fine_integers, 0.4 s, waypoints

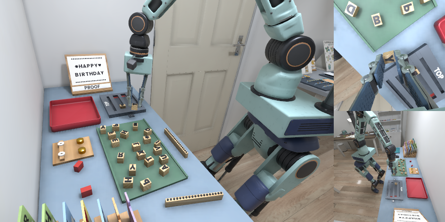R 512 -128 88, 6 1 -100, 100 -6 6, 23. Base. Camera 546 547 427, -21 -85 -48, -98 19 9
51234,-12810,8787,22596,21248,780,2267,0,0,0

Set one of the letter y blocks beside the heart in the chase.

52256,-21609,7742,18675,24580,1141,1290,1,21,0
